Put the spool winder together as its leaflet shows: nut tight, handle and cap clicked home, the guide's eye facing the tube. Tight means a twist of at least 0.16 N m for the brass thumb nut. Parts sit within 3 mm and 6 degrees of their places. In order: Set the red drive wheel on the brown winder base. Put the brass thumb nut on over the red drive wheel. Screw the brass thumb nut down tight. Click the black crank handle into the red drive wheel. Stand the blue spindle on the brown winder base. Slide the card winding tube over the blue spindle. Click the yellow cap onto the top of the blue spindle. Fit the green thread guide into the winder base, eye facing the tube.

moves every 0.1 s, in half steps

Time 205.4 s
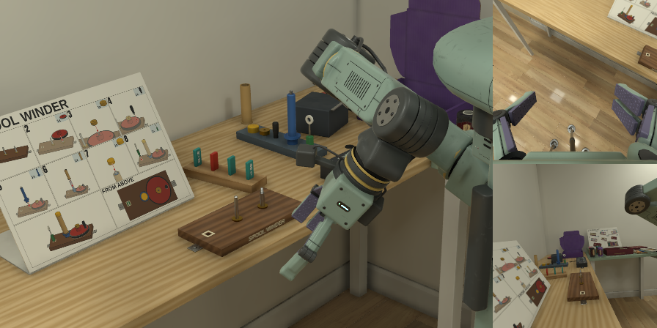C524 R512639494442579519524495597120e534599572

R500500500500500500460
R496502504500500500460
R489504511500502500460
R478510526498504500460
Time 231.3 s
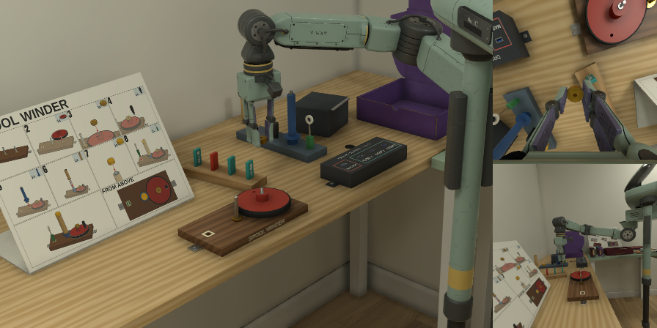C524 R501670675500600500415500448026e589624691

R500502452500438500500
R499502450500438500500
R499504450498436498500
R501502448500436500500
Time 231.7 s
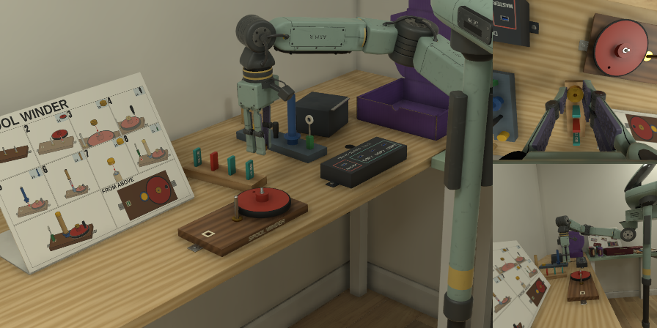C524 R501670665500600500446500416026e587624690

R499504444500436500500
R499504444500438500500
R499506442498438498500
R500508438498438500500
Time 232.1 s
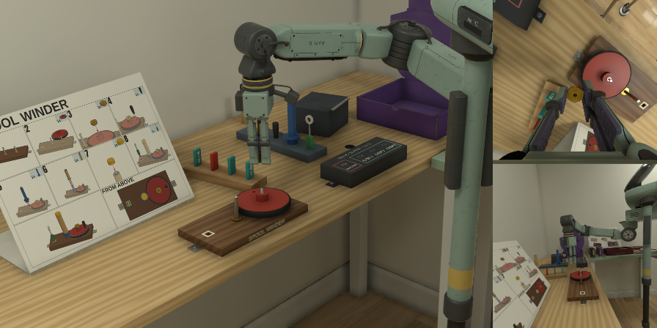C524 R501671653501600500489500401026e583626689

R498508432500438500500
R498510430500440500500
R498512436500450500500
R499514446498462500500
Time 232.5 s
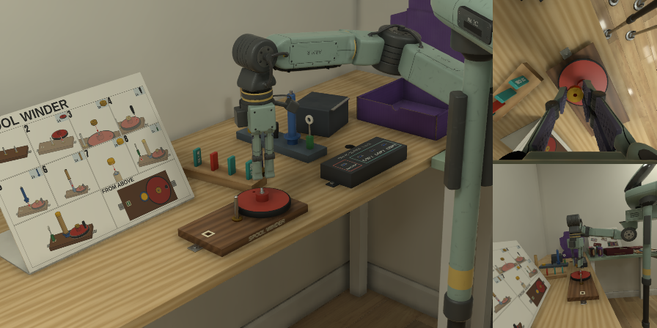C524 R500674639500600500528500404026e577627686

R499512466498480500500
R502510482500492500500
R501506494
hold
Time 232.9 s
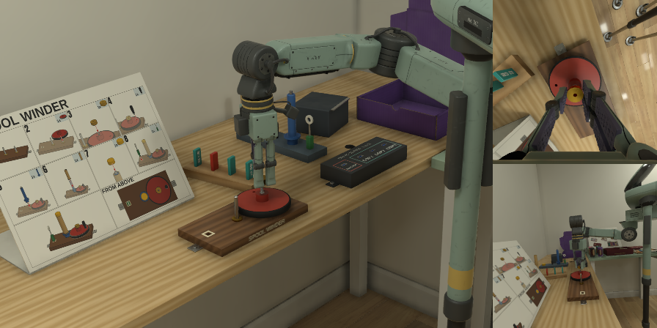C524 R500675636500600500534500406026e575628685

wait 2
R500500500
R502504500
R502508500
R502508500
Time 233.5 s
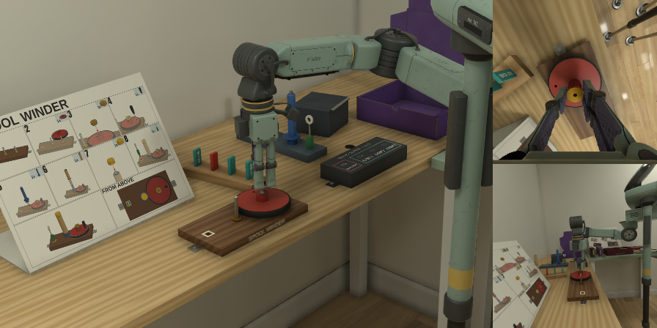C524 R501677636500600500534500406026e575629685

R500508500
R500508500
R500508500
R500508500
